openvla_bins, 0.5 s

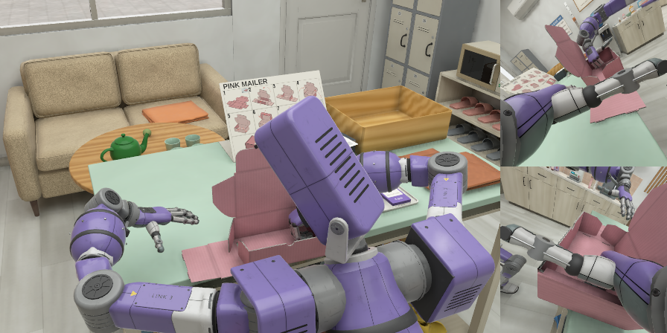R 159 226 1379, 10 93 34, -98 16 -14, 13, tips 122 1 31, 20 32 95, 3 27 94, -10 32 95. L -222 206 1296, 20 79 58, -79 48 -39, 96, tips 122 -1 32, 26 -140 102, 5 -147 107, -17 -143 99. Base. Camera 1679, -1 -88 -48

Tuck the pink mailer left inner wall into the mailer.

128 129 128 128 128 128 37 128 128 128 128 128 128 128 128 128 128 128 128 148 152 160 122 114 131 255 128 128 128 128 126 125 128 127 127 128 128 128 128 128 128
